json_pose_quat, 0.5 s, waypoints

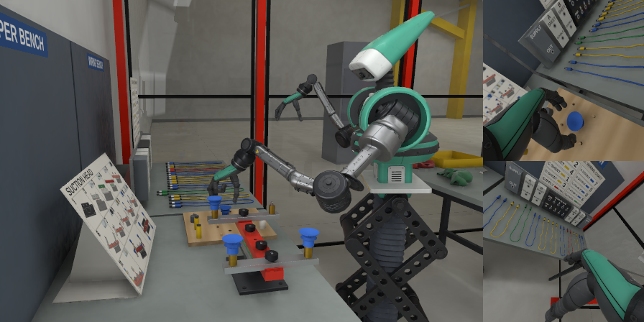R 377 -481 304, 0 0 -100, 100 0 0, 96, tips 15 -12 123, 21 106 124, 4 106 125, -13 107 122, -28 104 102. L 562 139 68, -1 0 -100, -99 11 1, 55, tips 15 -12 124, 24 -82 125, 7 -83 125, -10 -40 66, -21 -39 60. Base. Camera 279 1348 463, 18 -96 -20, -98 -18 1
{"right": {"position": [0.377, -0.481, 0.304], "rotation": [0.003, 0.706, 0.709, -0.001], "gripper": 0.096, "thumb": [0.015, -0.012, 0.123], "index": [0.021, 0.106, 0.124], "middle": [0.004, 0.106, 0.125], "ring": [-0.013, 0.107, 0.122], "little": [-0.028, 0.104, 0.102]}, "left": {"position": [0.562, 0.139, 0.068], "rotation": [0.003, 0.666, -0.746, -0.003], "gripper": 0.055, "thumb": [0.015, -0.012, 0.124], "index": [0.024, -0.082, 0.125], "middle": [0.007, -0.083, 0.125], "ring": [-0.010, -0.040, 0.066], "little": [-0.021, -0.039, 0.060]}, "base": [0.000, 0.000, 0.000]}

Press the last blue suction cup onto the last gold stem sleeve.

{"right": {"position": [0.376, -0.480, 0.304], "rotation": [0.000, 0.707, 0.707, 0.000]}, "left": {"position": [0.562, 0.133, 0.055], "rotation": [0.002, 0.666, -0.746, -0.001], "gripper": 0.056}}
